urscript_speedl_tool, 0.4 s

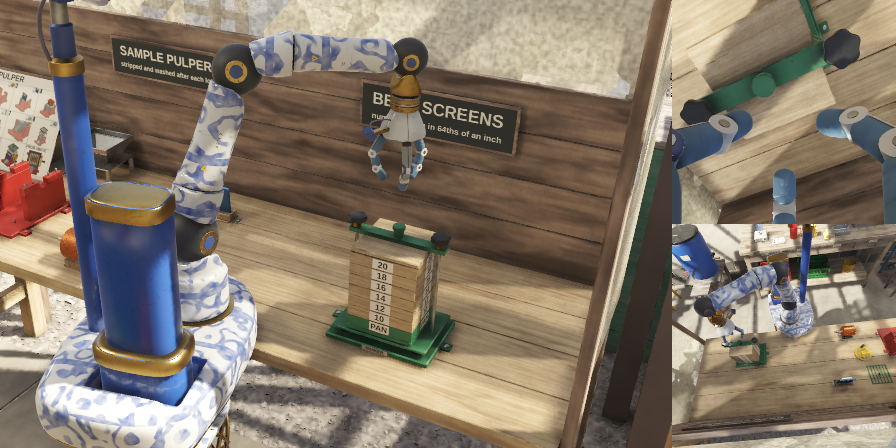R 148 690 1502, -1 100 1, -15 -1 99, 52, tips 0 -34 146, 29 17 146, -29 17 146. Base. Camera 1859, 1 47 88, 100 -3 0

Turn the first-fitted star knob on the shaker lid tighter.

speedl(in_tool([0.133, 0.055, 0.113, 0.01, 0.01, -1.60]), a=5)
rq_move(162)
set_thumb([0.000, 0.000, 0.000])
set_index([0.000, 0.000, 0.000])
set_middle([0.000, 0.000, 0.000])
set_base([0.000, 0.000, 0.000])
